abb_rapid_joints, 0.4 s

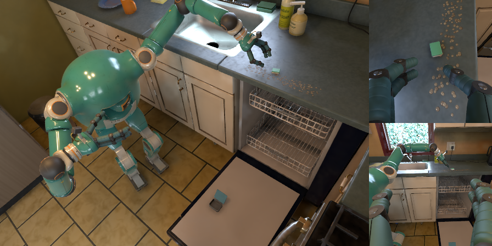R joints 81 44 13 106 122 -84 64, 458 -105 1078, -15 99 -7, 99 15 3, 126, tips 0 -75 146, 12 74 147, -12 74 147. L joints 83 129 -50 101 -88 54 -65, 530 608 962, 60 33 -73, 28 -94 -19, 41, tips 0 30 146, 12 -29 147, -12 -29 147. Torso joints 280. Camera 1118 -197 1729, -56 31 -77, 63 77 -15
T_ROB_R: MoveAbsJ [80.7,44.1,13.3,105.7,122.5,-84.4,63.9], vmax, fine, tool0;
T_ROB_R: g_MoveTo 126.1;
T_ROB_R: Set_thumb [0.0,-74.9,145.6];
T_ROB_R: Set_index [11.5,73.6,146.8];
T_ROB_R: Set_middle [-11.5,73.6,146.8];
T_ROB_L: MoveAbsJ [82.6,128.9,-49.7,100.7,-88.2,53.5,-65.5], vmax, fine, tool0;
T_ROB_L: g_MoveTo 41.5;
T_ROB_L: Set_thumb [0.0,30.0,145.7];
T_ROB_L: Set_index [11.5,-28.6,146.6];
T_ROB_L: Set_middle [-11.5,-28.6,146.6];
Set_torso [280.5];

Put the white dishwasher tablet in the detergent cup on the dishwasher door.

T_ROB_L: MoveAbsJ [80.5,120.4,-44.4,92.7,-92.2,57.3,-67.0], vmax, fine, tool0;
T_ROB_L: g_MoveTo 41.6;
T_ROB_L: Set_thumb [0.0,30.1,145.8];
T_ROB_L: Set_index [11.5,-29.0,146.7];
T_ROB_L: Set_middle [-11.5,-29.0,146.7];
